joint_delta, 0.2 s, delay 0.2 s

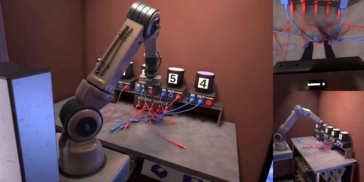R joints 36 31 41 100 -25 51 7, 588 -40 149, 11 2 -99, 14 -99 0, 30. Torso joints 512. Base. Camera -385 -375 502, 88 37 -30, 41 -91 6

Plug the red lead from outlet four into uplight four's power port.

R518514488507497525466500 B500500500
